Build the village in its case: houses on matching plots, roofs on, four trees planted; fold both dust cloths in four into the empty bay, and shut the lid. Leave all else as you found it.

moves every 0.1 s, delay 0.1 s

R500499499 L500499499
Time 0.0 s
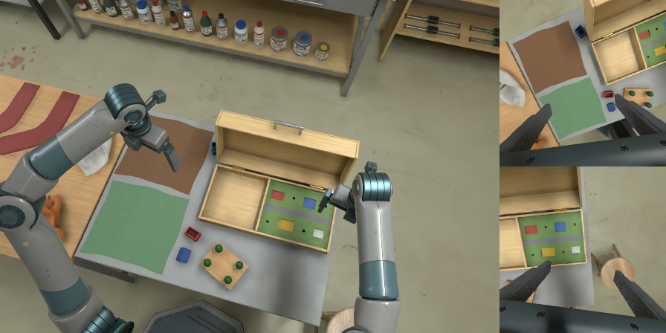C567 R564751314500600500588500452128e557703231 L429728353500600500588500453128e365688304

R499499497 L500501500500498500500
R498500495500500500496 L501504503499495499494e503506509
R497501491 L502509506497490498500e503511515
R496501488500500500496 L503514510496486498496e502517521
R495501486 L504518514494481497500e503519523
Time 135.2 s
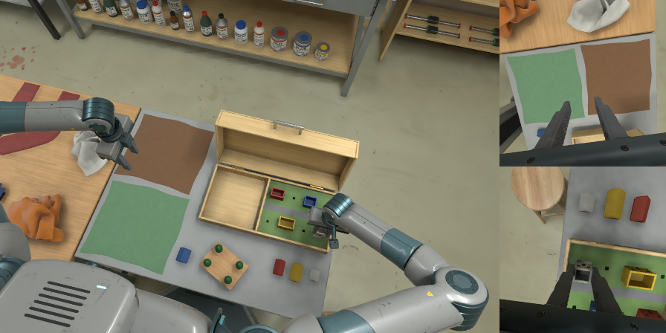C567 R558801317500600500403500525034e602693257 L402755363500600500524500597049e319677344

hold
hold
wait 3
R499500498500501500500
R499501497
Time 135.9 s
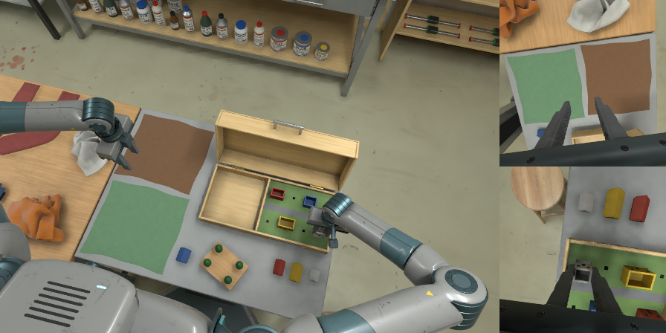C567 R558801317500600500403500525034e602693257 L402755363500600500524500597049e319677344

R499503497
R499504497
R499504498
R499504499
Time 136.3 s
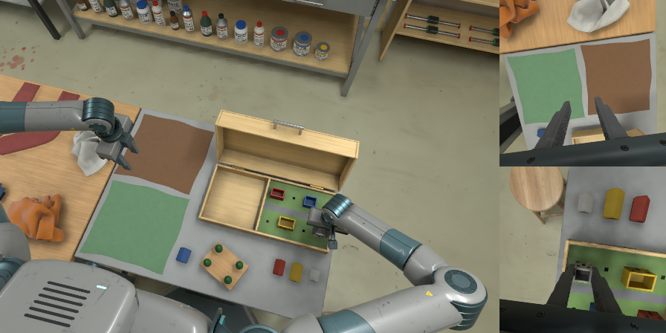C567 R557803317500600499403500525034e602693257 L402755363500600500524500597049e319677344

R500504499
R500504499
R500504499
R499504499
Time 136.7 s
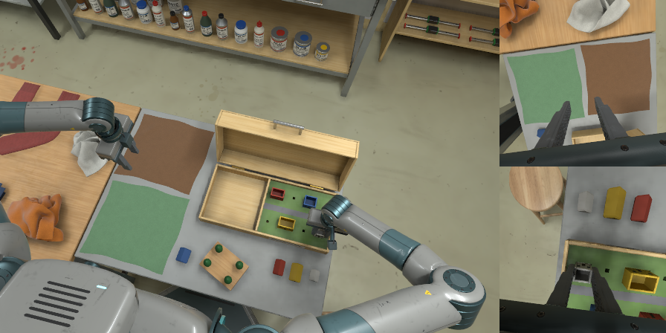C567 R557804317500600499403500525034e602694257 L402755363500600500524500597049e319677344

R499505499
R500505499
R500503499
R500499499
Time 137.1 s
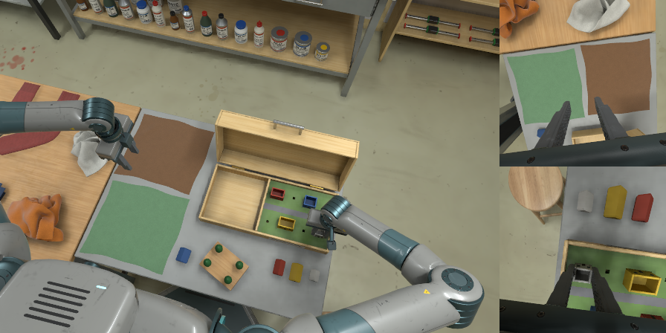C567 R557805317500600499403500525034e601695258 L402755363500600500524500597049e319677344

hold
hold
hold
hold
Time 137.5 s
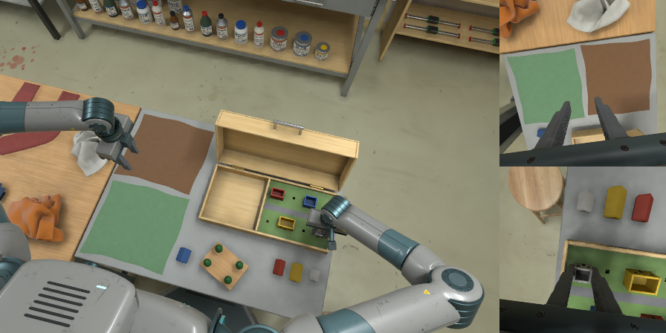C567 R557805317500600499403500525034e601695258 L402755363500600500524500597049e319677344

hold
R499499499500500500510
R500499499500500500509
hold
hold
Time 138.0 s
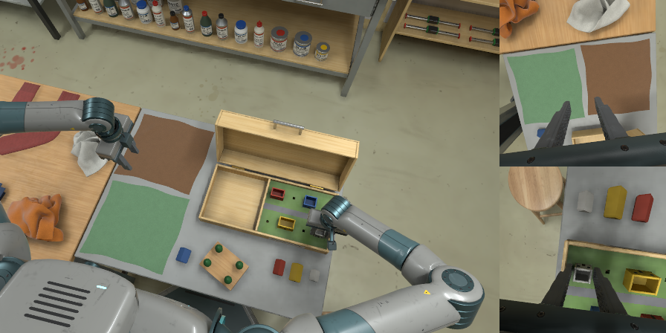C567 R557805317500600499403500525043e601695258 L402755363500600500524500597049e319677344

hold
R499499499
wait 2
R499490499
R499479499
R499467497500497500500
R498462494500493500500
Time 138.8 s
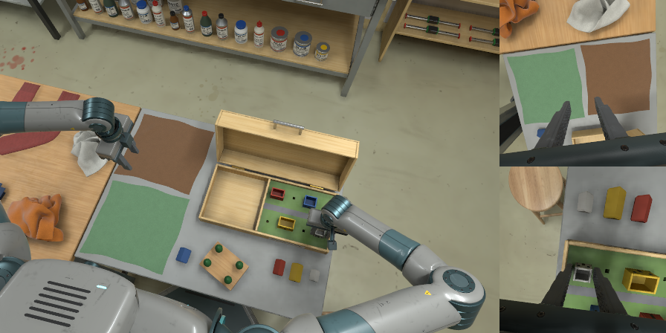C567 R557803317500600500403500525043e602694257 L402755363500600500524500597049e319677344

R498467489500486500500
R497477484500481500500
R496487482500477500500
R496494481500475500503
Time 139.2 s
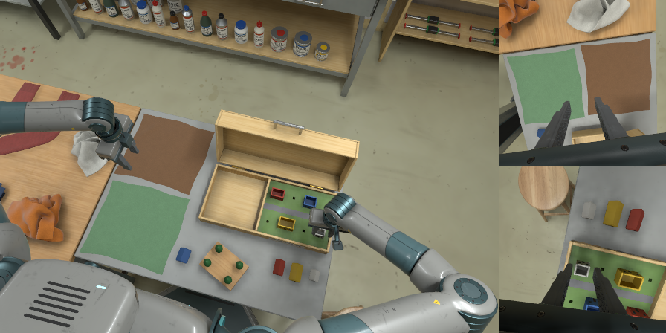C567 R557792314500600500401500511043e604689251 L402755363500600500524500597049e319677344

R496498480500475500500e502496491
R496500480499474500500e503495491
R497500480500475500500e501497492
R497500480500475500500e502497490
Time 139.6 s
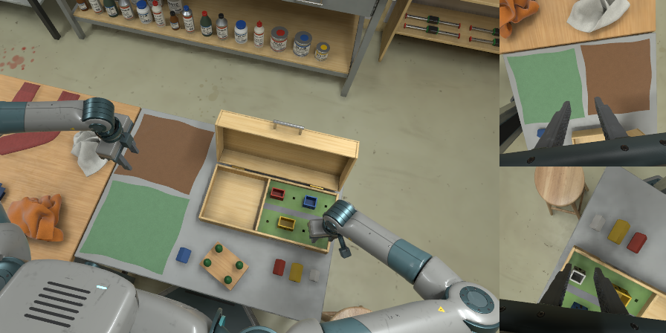C567 R556792308500600500401500488046e605688249 L402755363500600500524500597049e319677344

R496500480500475500500
R496500479500475500503
R496500479500474500500
R496501479500474500500
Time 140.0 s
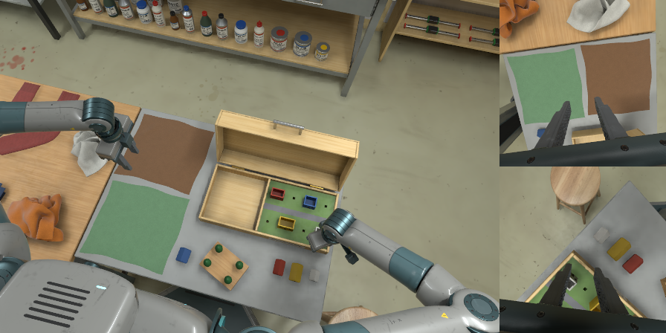C567 R555792303500600500408500462048e605687245 L402755363500600500524500597049e319677344

R496501480500474500500
R497501480500475500500
R497500480500475500500
R497500480500475500500
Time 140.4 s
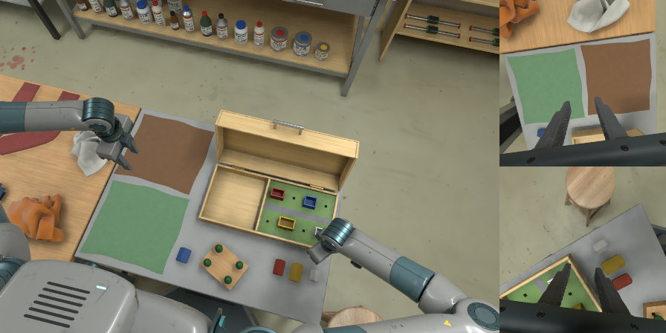C567 R554793296500600500424500435049e606687239 L402755363500600500524500597049e319677344

R496500480500475500500
R496501480500475500503e501497491
R496502480500475500500
R496503480500475500500
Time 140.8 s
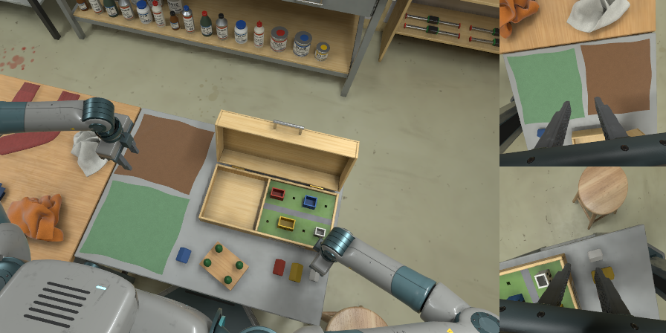C567 R553793290500600500444500417052e606687236 L402755363500600500524500597049e319677344

R496505481500476500500
R496509482500477500500
R497517485500482500500
R498525488499487500500
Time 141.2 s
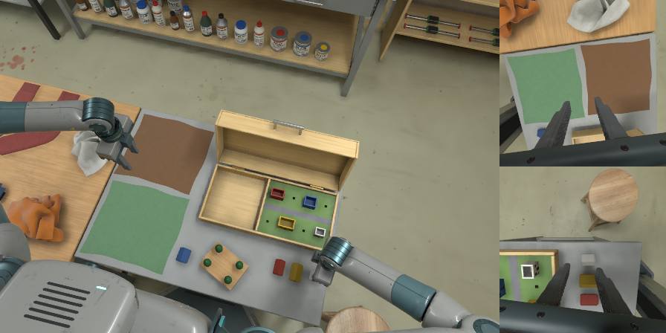C567 R552795284500600500466500406052e606687233 L402755363500600500524500597049e319677344

R499527493500492500500
R499525497
R499517498
hold
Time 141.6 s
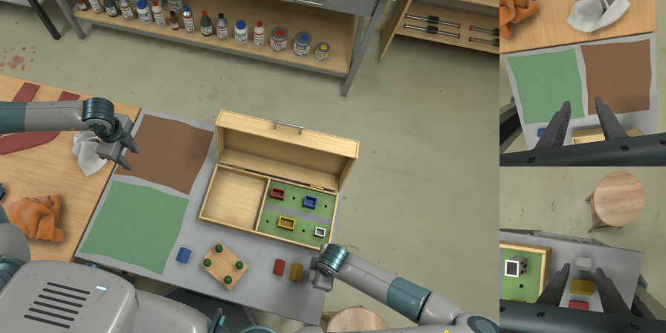C567 R552802282500600500475500403052e606690235 L402755363500600500524500597049e319677344

hold
hold
hold
hold
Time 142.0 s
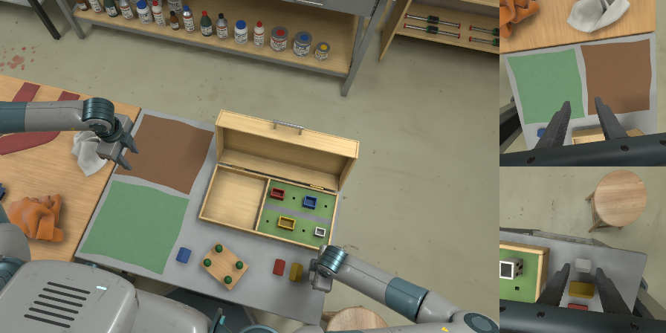C567 R552805282500600500475500403052e606691236 L402755363500600500524500597049e319677344

R500503500
R500508499
R500514499
R499518499
R500519499e498512506
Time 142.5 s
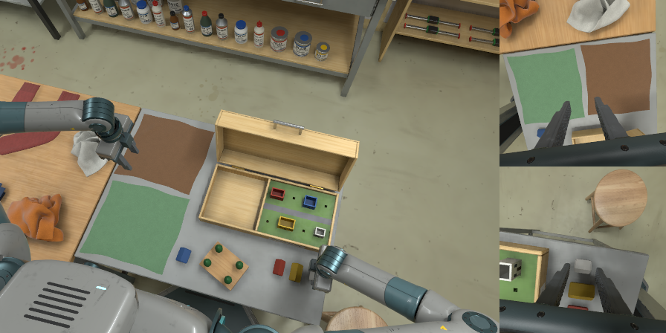C567 R552807282500600500476500403052e606692237 L402755363500600500524500597049e319677344

R500518498
R500515499500500500500
R499512499
R499507499
